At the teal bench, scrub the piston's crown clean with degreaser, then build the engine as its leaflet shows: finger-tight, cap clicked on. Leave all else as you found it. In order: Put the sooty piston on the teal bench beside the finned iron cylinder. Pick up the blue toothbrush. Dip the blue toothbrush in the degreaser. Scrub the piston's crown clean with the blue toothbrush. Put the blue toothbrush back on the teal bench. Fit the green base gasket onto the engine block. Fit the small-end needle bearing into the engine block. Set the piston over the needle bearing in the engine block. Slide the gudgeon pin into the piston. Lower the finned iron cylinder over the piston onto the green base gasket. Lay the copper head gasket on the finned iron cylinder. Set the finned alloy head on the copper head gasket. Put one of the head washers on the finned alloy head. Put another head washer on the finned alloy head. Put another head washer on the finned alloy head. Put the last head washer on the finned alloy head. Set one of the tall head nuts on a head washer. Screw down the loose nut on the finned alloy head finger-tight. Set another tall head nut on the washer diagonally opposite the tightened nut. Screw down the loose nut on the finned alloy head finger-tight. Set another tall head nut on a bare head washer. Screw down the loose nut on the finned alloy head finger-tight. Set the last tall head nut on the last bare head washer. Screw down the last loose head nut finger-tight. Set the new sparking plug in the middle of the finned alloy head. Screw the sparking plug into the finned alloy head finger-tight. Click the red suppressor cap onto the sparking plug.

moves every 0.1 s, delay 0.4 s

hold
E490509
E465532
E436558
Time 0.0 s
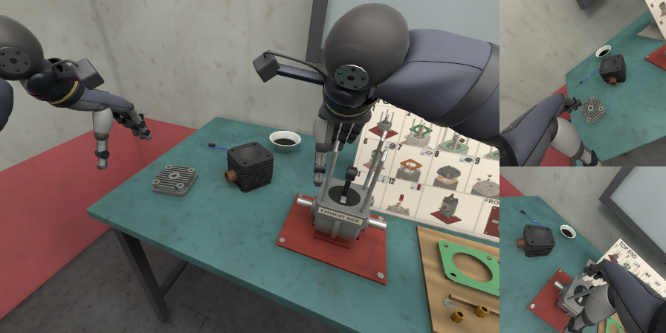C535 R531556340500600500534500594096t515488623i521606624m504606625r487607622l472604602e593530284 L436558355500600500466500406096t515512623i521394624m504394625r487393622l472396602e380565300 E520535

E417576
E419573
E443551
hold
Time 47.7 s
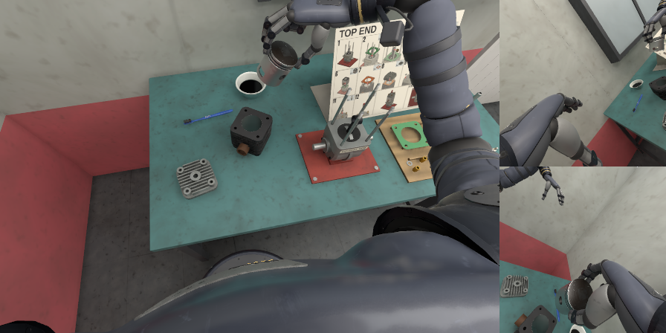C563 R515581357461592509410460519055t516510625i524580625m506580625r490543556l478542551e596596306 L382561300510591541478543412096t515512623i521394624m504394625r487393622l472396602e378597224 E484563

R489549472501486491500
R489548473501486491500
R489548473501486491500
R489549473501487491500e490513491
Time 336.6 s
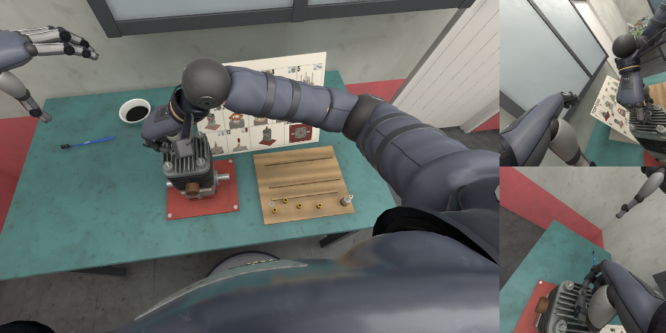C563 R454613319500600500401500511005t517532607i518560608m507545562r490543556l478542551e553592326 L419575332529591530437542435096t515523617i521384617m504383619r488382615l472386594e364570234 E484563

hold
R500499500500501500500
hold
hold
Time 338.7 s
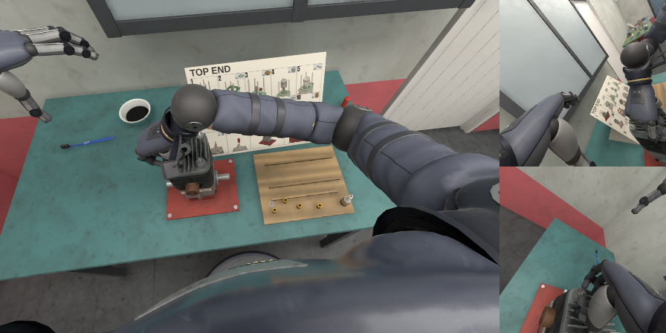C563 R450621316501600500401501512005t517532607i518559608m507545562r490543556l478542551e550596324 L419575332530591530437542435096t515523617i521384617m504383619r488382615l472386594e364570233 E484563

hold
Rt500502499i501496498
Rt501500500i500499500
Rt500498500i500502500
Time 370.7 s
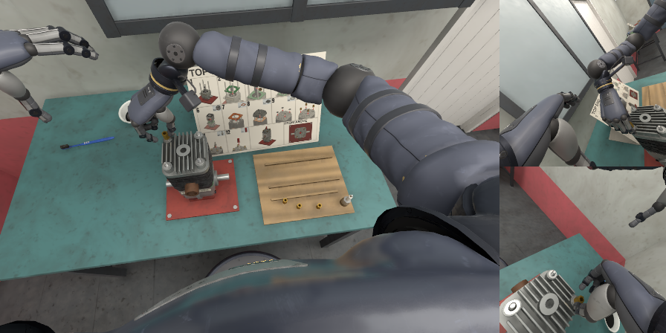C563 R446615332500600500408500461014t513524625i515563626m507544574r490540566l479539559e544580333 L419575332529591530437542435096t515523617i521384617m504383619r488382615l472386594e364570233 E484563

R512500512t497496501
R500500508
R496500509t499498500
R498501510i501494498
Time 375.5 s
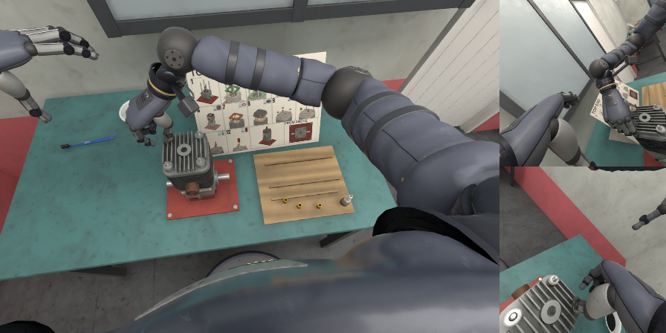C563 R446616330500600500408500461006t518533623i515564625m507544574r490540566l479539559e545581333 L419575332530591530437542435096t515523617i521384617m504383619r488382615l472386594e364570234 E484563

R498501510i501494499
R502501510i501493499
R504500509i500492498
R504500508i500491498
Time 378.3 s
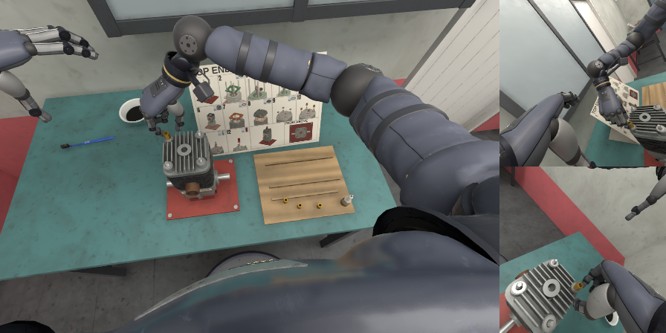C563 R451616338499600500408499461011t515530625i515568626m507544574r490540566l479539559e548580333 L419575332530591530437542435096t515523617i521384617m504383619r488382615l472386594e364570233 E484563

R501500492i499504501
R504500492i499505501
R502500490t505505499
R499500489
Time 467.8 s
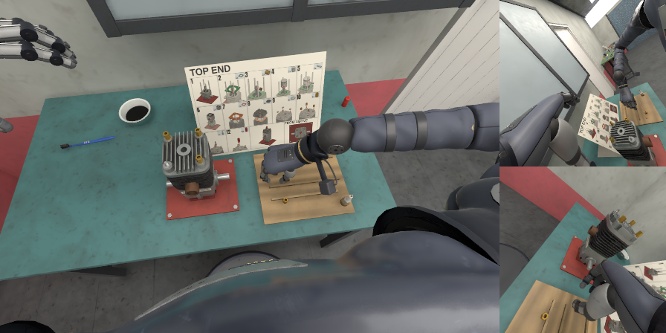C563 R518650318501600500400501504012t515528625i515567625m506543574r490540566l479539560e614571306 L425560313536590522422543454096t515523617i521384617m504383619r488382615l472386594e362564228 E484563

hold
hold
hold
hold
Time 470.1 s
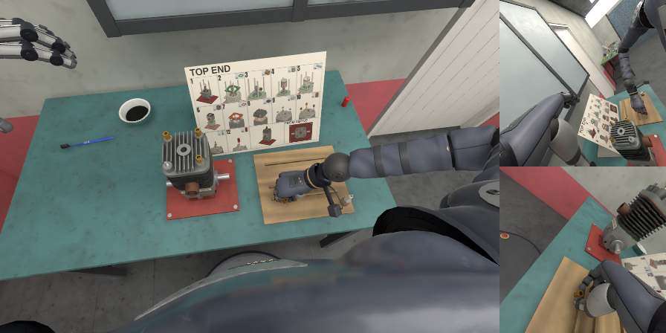C563 R527676314500600500400500498004t515533625i515562626m506543574r490540566l479539560e611578304 L425561313536590522422543454096t515523617i521384617m504383619r488382615l472386594e362564228 E484563

Ri501493499
Ri501494499m500500497r500500497l501500497
R500500500m500500497r500500497
Rm500500497l500501498
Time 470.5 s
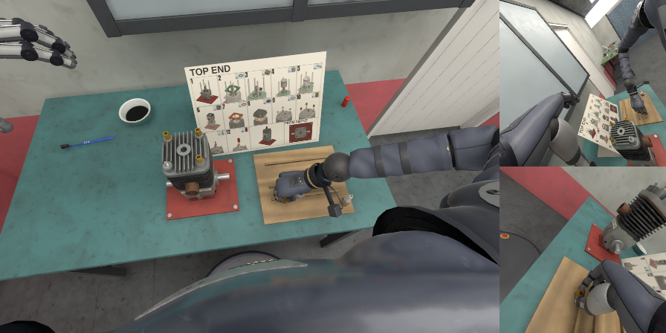C563 R527676314500600500400500498001t515535625i516560625m506543574r490540566l479539560e611578304 L425560313536590522422543454096t515523617i521384617m504383619r488382615l472386594e362564228 E484563

hold
Rm500500497r499501498l500501498
hold
R500499500
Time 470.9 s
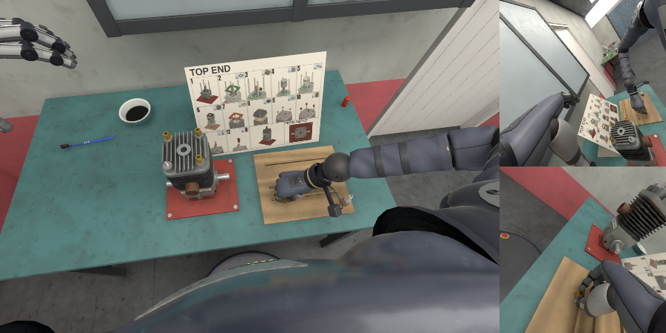C563 R527676314500600500400500498001t515536624i516560626m506544570r491540562l479539556e611578304 L425560313536590522422543454096t515523617i521384617m504383619r488382615l472386594e362564228 E484563

R500497500
R500493500e501494502
R500489499
R497484501500499500500
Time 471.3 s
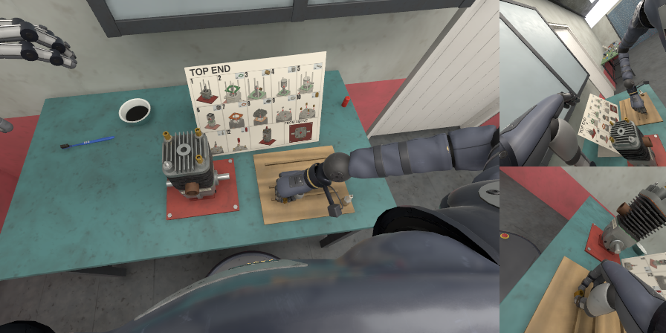C563 R527676314500600500400500498001t515536624i516560626m506544566r490541559l479540554e611578304 L425560313536590522422543454096t515523617i521384617m504383619r488382615l472386594e362564228 E484563

R492479506500497500500
R486473513499496500500
R479468521499494501500
R474463526500492501500
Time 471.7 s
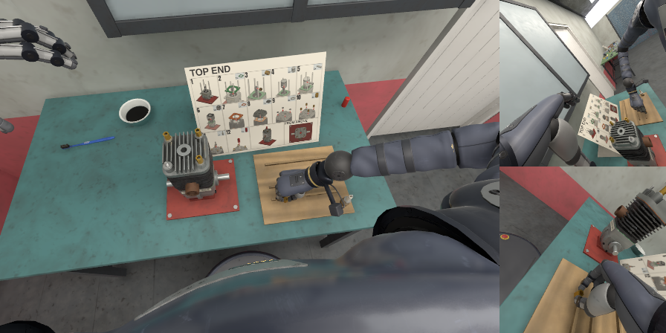C563 R527673314500600500400500498001t515536624i516560626m506544566r490541559l479541553e612576305 L425561313536590522422543454096t515523617i521384617m504383619r488382615l472386594e362564228 E484563

R471461529500491501500
R470460527499491500500
R469459524499491500500
R468459519500492501500
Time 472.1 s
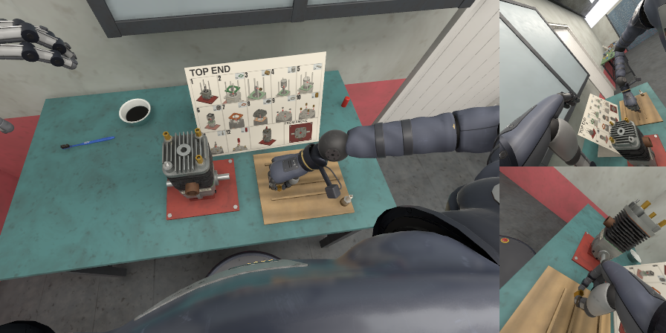C563 R520660321499600500400499491001t515536624i516560626m506544566r490541559l479541553e611573309 L425561313536590522422543454096t515523617i521384617m504383619r488382615l472386594e362564228 E484563

R466458513500492501500
R465457507500491501500e473488523
R464456504500491501500e471485523
R463456502500492501500
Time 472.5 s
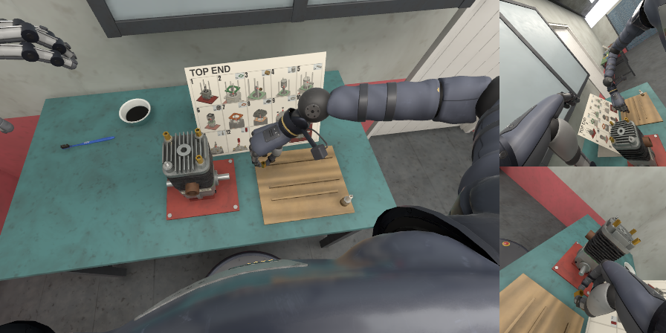C563 R507643332499600499403499478001t515536624i516560626m506544566r490541559l479541553e603569318 L425561313536590522422543454096t515523617i521384617m504383619r488382615l472386594e362564228 E484563

R463456501499492501500t503507499r500501500
R463458499499491501500
R463462497500491501500
R462471491500491501500
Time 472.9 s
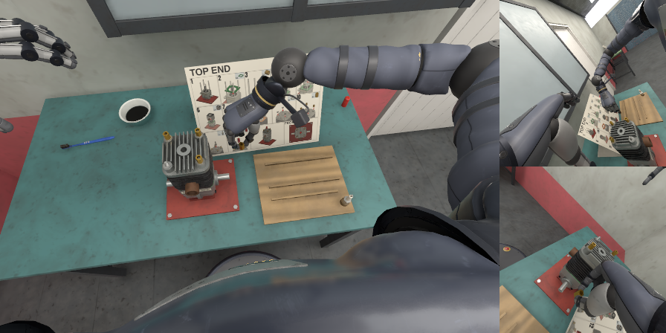C563 R491624335497600499406497465001t515536624i516560626m506544566r490541559l479541553e592565327 L425561313536590522422543454096t515523617i521384617m504383619r488382615l472386594e362564228 E484563

R460483482500491501500t500507498e459492512
R459494473500492501500
R458503467500492501500
R463509468500492501500
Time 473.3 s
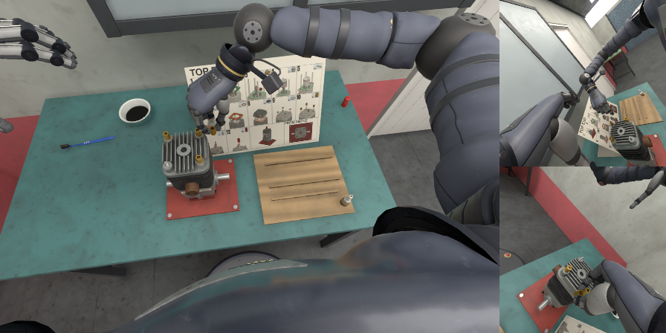C563 R475607334496600498412496453001t517536625i516560626m506544566r490541559l479541553e577560335 L425561313536590522422543454096t515523617i521384617m504383619r488382615l472386594e362564228 E484563

R471512474500494501500
R481512483500496501500
R492511492e490503499
R499507498500500500500
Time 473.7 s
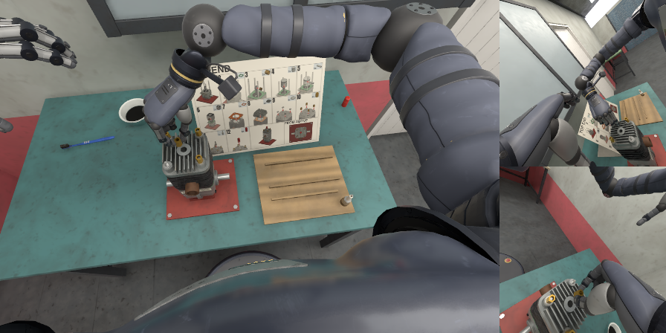C563 R458605322496600497418495442001t516536625i516560626m506544566r490541559l479541553e559558339 L425560313536590522422543454096t515523617i521384617m504383619r488382615l472386594e362564228 E484563

hold
hold
hold
hold
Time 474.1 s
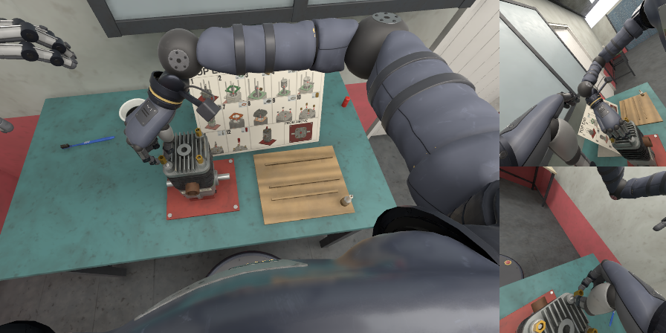C563 R451611316496600497421494438001t516536625i516560626m506544566r490541559l479541553e549562339 L425561313536590522422543454096t515523617i521384617m504383619r488382615l472386594e363564228 E484563

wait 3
R500501501
hold
R500502500501500499500
R500502500502500498500
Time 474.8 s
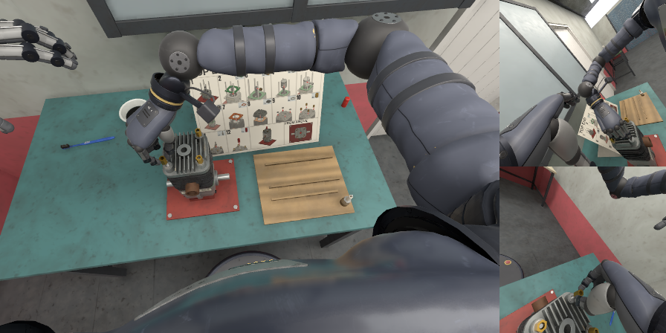C563 R451611316496600497421495439001t516536625i516560626m506544566r490541559l479541553e549562339 L425561313536590522422543454096t515523617i521384617m504383619r488382615l472386594e362564228 E484563

R500502500501500498500
R500502500
R501503500500500499500
R501503500
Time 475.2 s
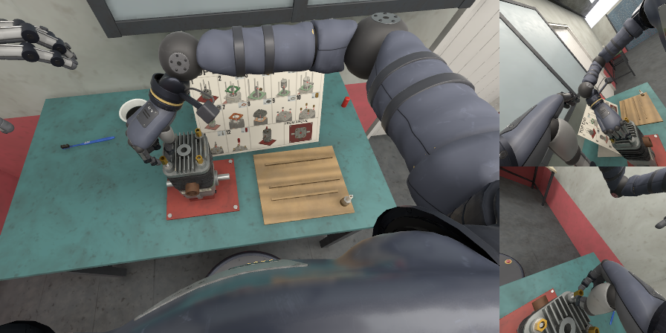C563 R451612316497600498421496439001t516536625i516560626m506544566r490541559l479541553e549562339 L425561313536590522422543454096t515523617i521384617m504383619r488382615l472386594e362564228 E484563

R500503500
R500504500
R500504500
hold
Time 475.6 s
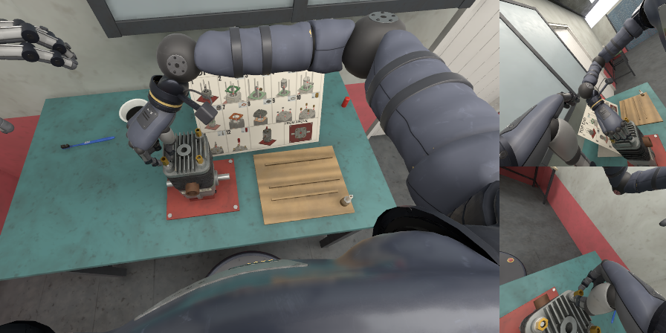C563 R451613316499600498421498439001t516536625i516560626m506544566r490541559l479541553e548561339 L425561313536590522422543454096t515523617i521384617m504383619r488382615l472386594e362564228 E484563

hold
hold
hold
Rt500503499i500496499
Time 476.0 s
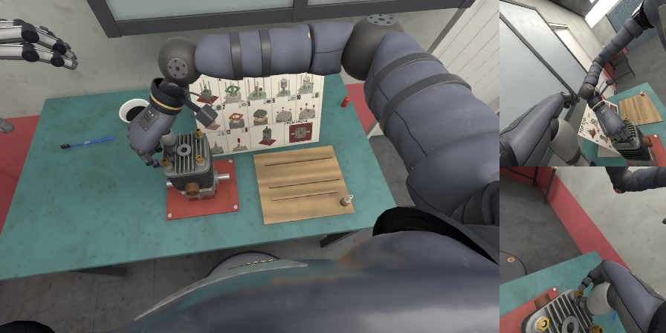C563 R451614316499600498421498439001t516536625i516560626m506544566r490541559l479541553e548562339 L425561313536590522422543454096t515523617i521384617m504383619r488382615l472386594e362564228 E484563

Rt499500500i500500501
Rt500499500i500502500
Rt500497500i500503500
R500501500t501496500i500504499
Rt500494500i499504500m500500502r500500502l500500501
Rt500496500i500501500m500500505r500499504
Rm500500505r500499505l500500502
Rt500500499m500500505r500499503
Rm500500502r500500502l500500502
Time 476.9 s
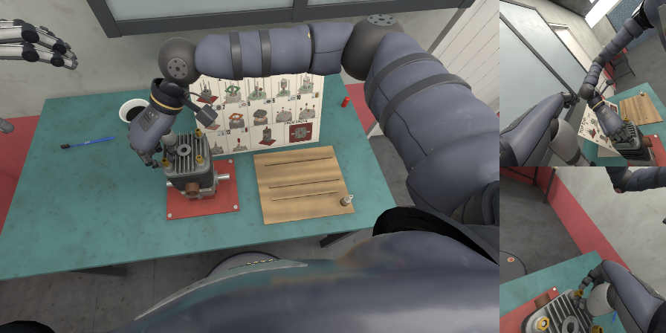C563 R451615316499600498421498439006t516533625i516563626m506544566r490541559l479541553e548562339 L425561313536590522422543454096t515523617i521384617m504383619r488382615l472386594e362564228 E484563

R503499501501500500500i499499499m500500502r500500502
R507499502502500499500t499500500m500500502l500500502
R507500504
R502500506
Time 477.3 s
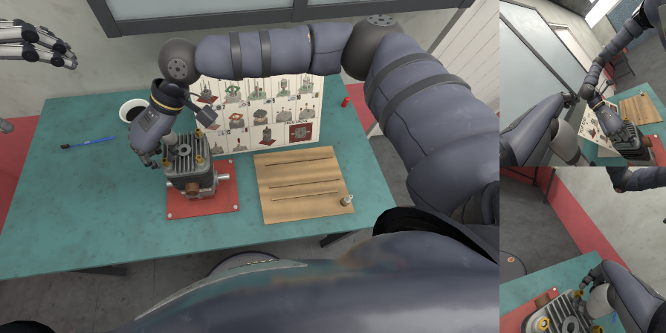C563 R451615316499600498421498439010t516529625i516565626m506543572r490540564l478540555e548562339 L425561313536590522422543454096t515523617i521384617m504383619r488382615l472386594e362564228 E484563

R500500508l500500501
R500501509i501494499
R501501510i501493499
R502500509i501492499l501499501
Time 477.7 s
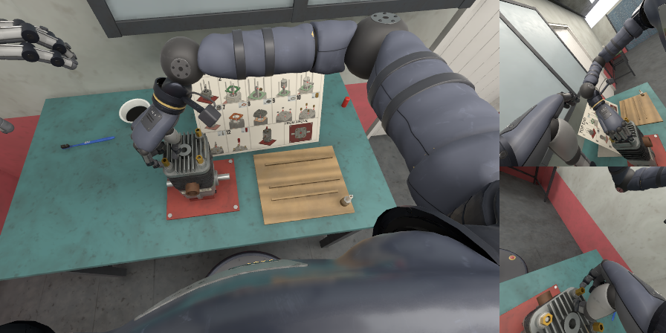C563 R453614317499600500421499439011t515529624i515567626m507543574r490540566l478540558e549562339 L425561313536590522422543454096t515523617i521384617m504383619r488382615l472386594e363564228 E484563

R496500500i501492499
R484500484i501494499
R482500478
R492500485i500501500
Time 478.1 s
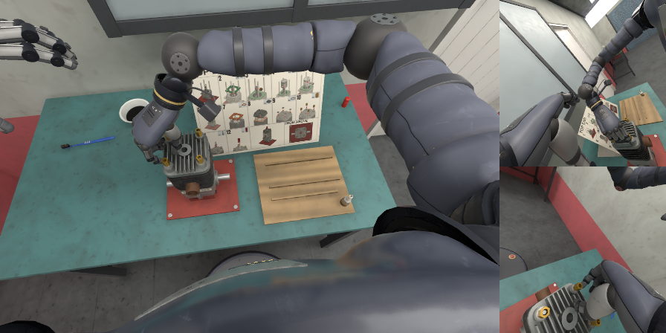C563 R452615320499600500421500439011t515529624i515568626m507543574r490540566l478540558e549562339 L425561313536590522422543454096t515523617i521384617m504383619r488382615l472386594e363564228 E484563

R503499492i500503500
R507500493t503505500e504497501
R506500492t506506500e503497501
R502500490t507506499i499502500e501497501
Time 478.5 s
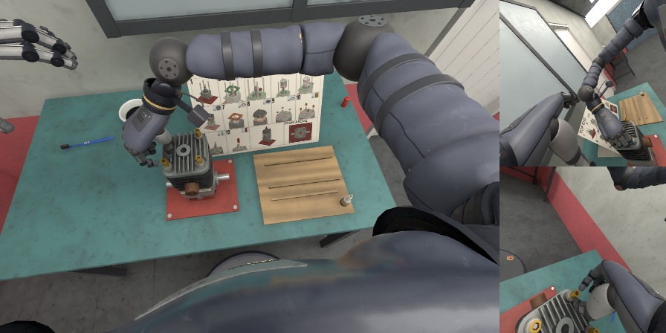C563 R448615316500600500421500439008t514528624i516560625m507543574r490540566l479539559e543562338 L425561313536590522422543454096t515523617i521384617m504383619r488382615l472386594e362564228 E484563

R499500489t507508499e499500500
R498499490t505510498
R504499500t502509498
R517500516t499503499
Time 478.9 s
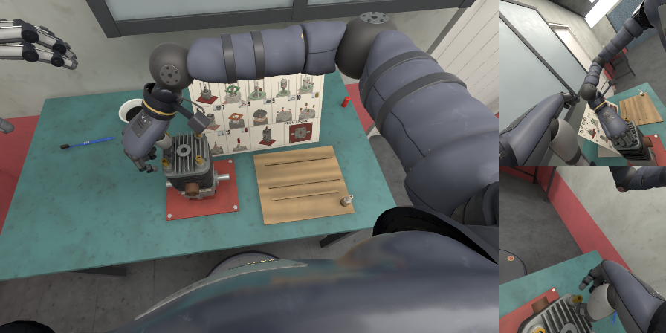C563 R449615313500600500421500439013t511525625i516563625m507543574r490540566l479539559e545561338 L425561313536590522422543454096t515523617i521384617m504383619r488382615l472386594e362564227 E484563

R519501521t497498500
R508500514t497496501
R498500507t498497501
R494501508i500495500
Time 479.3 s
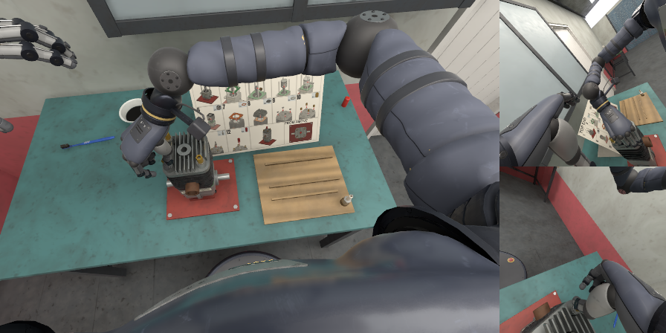C563 R450614311500600500421500439005t519533624i515564625m507543574r490540566l479539559e546561339 L425561313536590522422543454096t515523617i521384617m504383619r488382615l472386594e363564228 E484563

R495501509i500494500
R499500510i501493499
R502500510i501492499
R502500509i501492498
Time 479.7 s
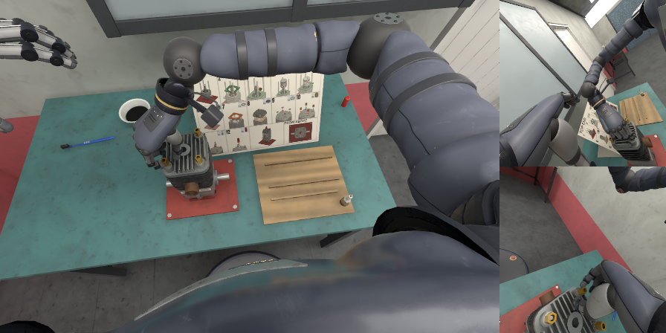C563 R453614317499600500421499439010t516530624i515569626m507543574r490540566l479539559e549562339 L425560313536590522422543454096t515523617i521384617m504383619r488382615l472386594e362564228 E484563

R496500499i501491498
R484500484e483495500
R482500478e480497499
R493500485i500501500e493497500
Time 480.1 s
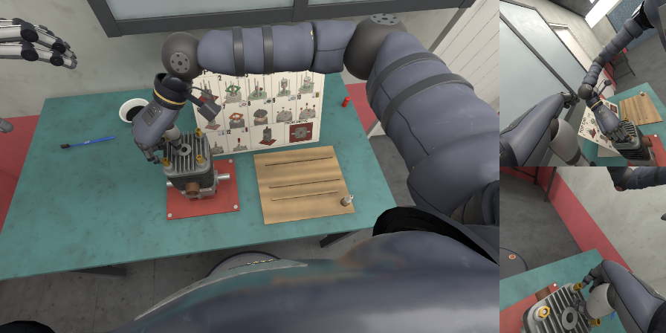C563 R452614320499600500421499439010t515530625i515568626m507543574r490540566l479539559e549562339 L425561313536590522422543454096t515523617i521384617m504383619r488382615l472386594e363564228 E484563

R503500492i499504501e501500500
R506500493
R505500491t505504499i500503501
R502500489t506505499i500502500
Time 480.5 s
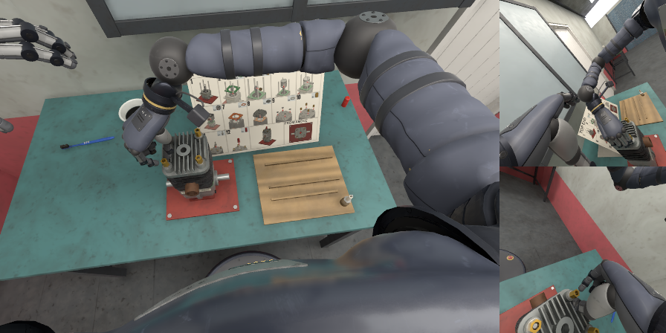C563 R448615316500600500421500439007t515529625i516559625m507543574r490540566l479539559e544561338 L425561313536590522422543454096t515523617i521384617m504383619r488382615l472386594e362564228 E484563

R499500489t507507499
R498500490t505510498
R505500500t502510498
R517500516t499504499
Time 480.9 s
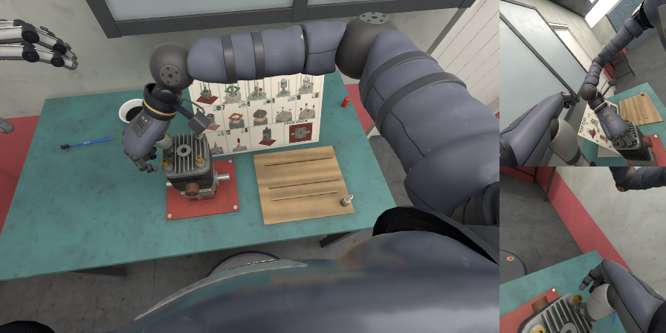C563 R449615313499600500421500439013t511525625i515563625m507543574r490540566l479539559e545561338 L425561313536590522422543454096t515523617i521384617m504383619r488382615l472386594e362564227 E484563

R519500521500500500500t497498500
R508500514t497496501
R497500507
R494500508i500495499
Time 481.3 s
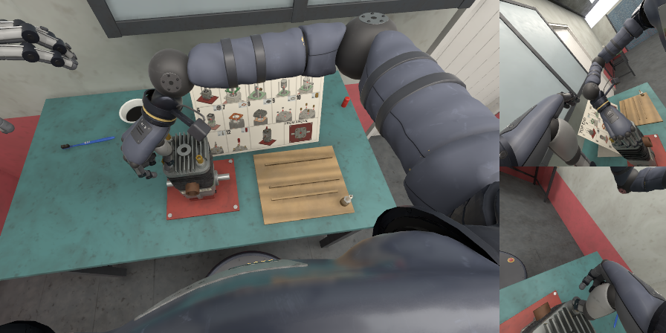C563 R450615311500600500421500439006t518533624i515564625m507543574r490540566l479539559e546562339 L425561313536590522422543454096t515523617i521384617m504383619r488382615l472386594e363564228 E484563

R495501509i500494499
R499501510i500493499
R502500510i500492499
R502500509
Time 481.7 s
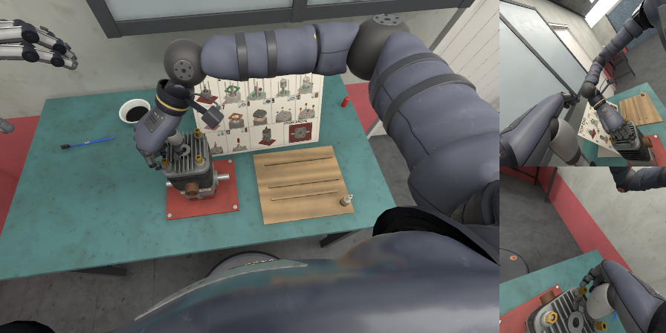C563 R453615317499600500421499438011t515530624i515568626m507543574r490540566l479539559e549562339 L425561313536590522422543454096t515523617i521384617m504383619r488382615l472386594e362564228 E484563

R495500499i501491498e494496501
R484500484i501493498
R482500479
R493500485i500501500
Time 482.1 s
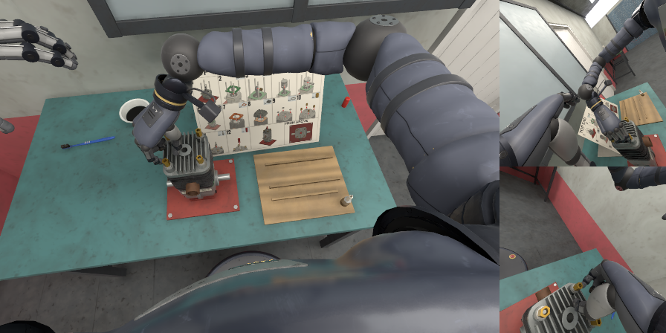C563 R453615320499600500421500438011t515529624i514568626m507543574r490540566l479539559e549563339 L425561313536590522422543454096t515523617i521384617m504383619r488382615l472386594e363564228 E484563

R503500492i499504501
R506500493t502504499i499505501
R505500491t505505500
R502500489t506506499
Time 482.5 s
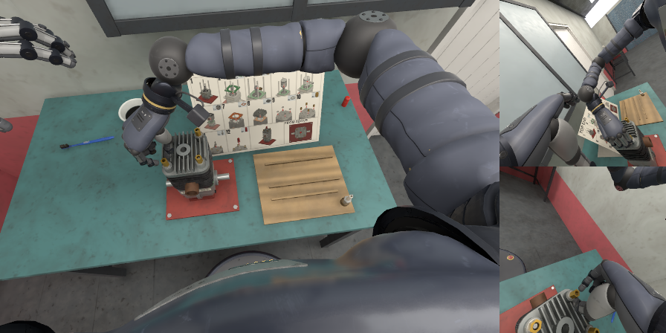C563 R448615316500600500421500439007t515529625i516559624m507543574r490540566l479539559e544561339 L425560313536590522422543454096t515523617i521384617m504383619r488382615l472386594e362564228 E484563

R500500489t507508499
R498500490t505510498
R504500500t502510498
R517500516t500505499 L500500500
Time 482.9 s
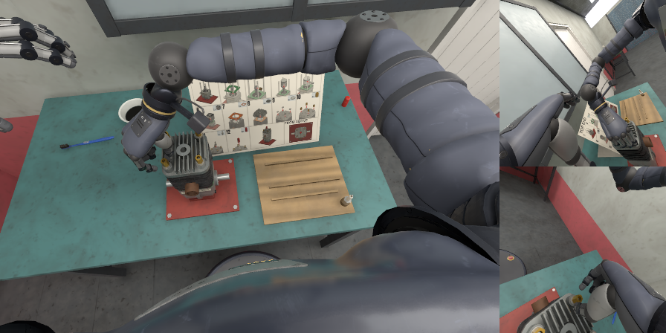C563 R449615313500600501421500439013t511525625i515563625m507543574r490540566l479539559e544561338 L425560313536590522422543454096t515523617i521384617m504383619r488382615l472386594e362564228 E484563

R519500521t498498500
R508500514t497496501
R498500507
R494500508i500495499
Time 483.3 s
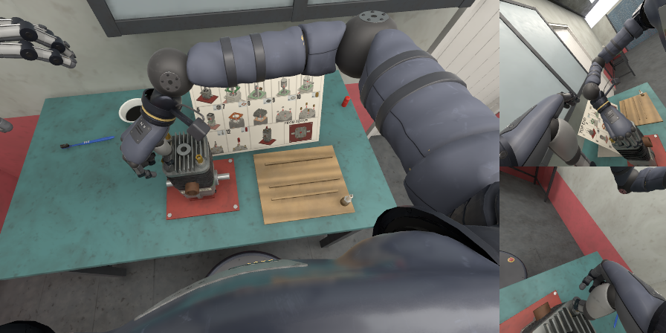C563 R450615311500600501421500439006t518533624i515564625m507543574r490540566l479539559e545561339 L425560313536590522422543454096t515523617i521384617m504383619r488382615l472386594e363564228 E484563

R495501510i500494499
R499501511i501493499e498497500
R502500510i501493499e500495501
R503500508i501492499e500499500
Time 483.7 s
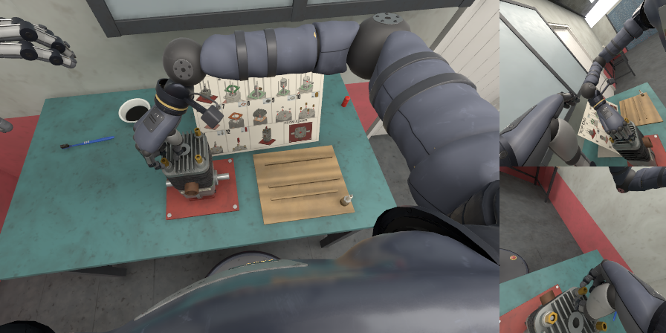C563 R453615317499600500421499438010t516530624i515568626m507543574r490540566l479539559e549562339 L425560313536590522422543454096t515523617i521384617m504383619r488382615l472386594e362564228 E484563

R496501499i501492498e494500500
R483500484i501493498
R481500479
R489499488i500501500
